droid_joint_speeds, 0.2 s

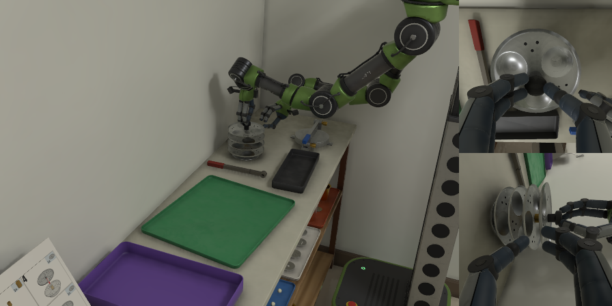R joints -4 15 81 31 -80 -65, 632 -4 115, 37 89 -26, 10 24 97, 16, tips 0 -17 146, 12 16 146, -12 16 147. L joints -5 38 68 40 -101 100, 678 100 158, 1 1 -100, -8 -100 -1, 20, tips 0 20 145, 12 -18 147, -12 -18 146. Torso joints 708. Base. Camera -6 1887 964, 35 -82 -45, -92 -40 2

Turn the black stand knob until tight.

[0.00, -0.01, 0.01, 0.00, 0.00, 0.00, 0.87, 0.000, 0.000, 0.000, 0.000, 0.000, 0.000, 0.000, 0.000, 0.000, -0.02, 0.13, -0.13, -0.03, -0.35, -0.42, 0.85, 0.000, 0.000, 0.000, 0.000, 0.000, 0.000, 0.000, 0.003, 0.006, 0.000, 0.000, 0.000, 0.00]
